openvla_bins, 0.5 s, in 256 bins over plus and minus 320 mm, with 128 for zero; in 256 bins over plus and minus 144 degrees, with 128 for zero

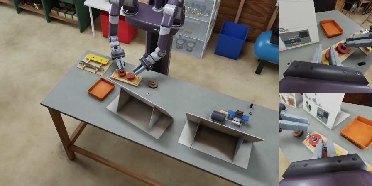R -130 -186 1939, 29 95 -11, -94 25 -24, 15. L -29 -148 1891, -78 61 13, -44 -68 59, 25. Base. Camera 1452, 1 -65 -76

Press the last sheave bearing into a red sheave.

128 131 132 128 128 128 0 128 128 128 128 128 128 67 128 128 128
